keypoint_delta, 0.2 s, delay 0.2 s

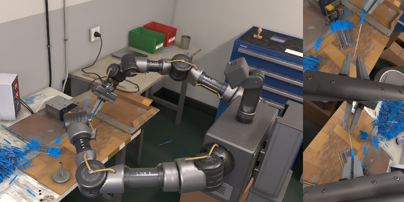R -176 873 1319, -43 80 -41, -83 -53 -17, 4. L -191 931 1198, 4 74 67, 100 1 -7, 16. Camera 1019, 5 51 86, 99 -11 0

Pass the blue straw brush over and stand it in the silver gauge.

R500500500521515505478487496 L500500500484501502516501499
